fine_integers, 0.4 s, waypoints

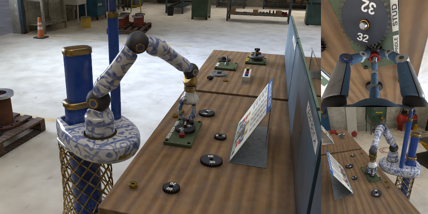R 223 414 914, 1 -1 -100, -100 10 -1, 22, tips 0 -19 146, 17 10 146, -16 9 146. Base. Camera 1531 -663 1648, -77 53 -37, 56 83 1
22335,41381,91425,-21103,23248,-166,2210,0,-1899,14619,1677,1005,14590,-1620,914,14572,0,0,0

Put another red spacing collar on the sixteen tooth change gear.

22338,41396,91397,-21204,23157,-168,2917,0,-2287,14661,2009,1189,14638,-1952,1079,14619,14,3,-1
